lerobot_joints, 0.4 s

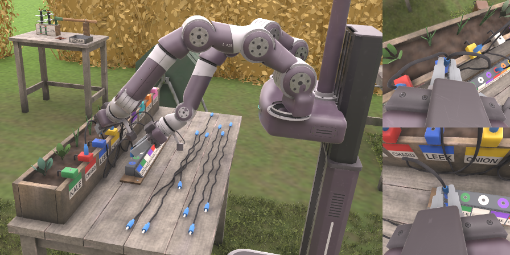R joints -42 62 23 69 43 -27 -23, 556 168 95, 72 23 -66, 31 -95 0, 12. L joints 15 54 17 73 -93 -36 55, 658 216 185, 60 -44 -67, -59 -81 2, 12. Torso joints 775. Base. Camera 151 1338 716, 16 -91 -39, -98 -20 5
{"right_j1.pos": -42.3, "right_j2.pos": 62.3, "right_j3.pos": 22.8, "right_j4.pos": 69.0, "right_j5.pos": 43.2, "right_j6.pos": -27.3, "right_j7.pos": -23.5, "right_grip.pos": 13, "left_j1.pos": 15.1, "left_j2.pos": 53.5, "left_j3.pos": 17.0, "left_j4.pos": 72.5, "left_j5.pos": -93.2, "left_j6.pos": -35.8, "left_j7.pos": 54.8, "left_grip.pos": 12, "t1.pos": 774.6, "forward.pos": 0.0, "left.pos": 0.0, "turn_left.pos": 0.0}

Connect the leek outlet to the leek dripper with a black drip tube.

{"right_j1.pos": -42.3, "right_j2.pos": 63.2, "right_j3.pos": 22.6, "right_j4.pos": 68.3, "right_j5.pos": 43.1, "right_j6.pos": -27.3, "right_j7.pos": -23.4, "right_grip.pos": 7, "left_j1.pos": 15.2, "left_j2.pos": 54.4, "left_j3.pos": 17.0, "left_j4.pos": 71.9, "left_j5.pos": -93.0, "left_j6.pos": -35.7, "left_j7.pos": 54.5, "left_grip.pos": 7, "t1.pos": 774.5, "forward.pos": -0.1, "left.pos": -0.2, "turn_left.pos": 0.0}
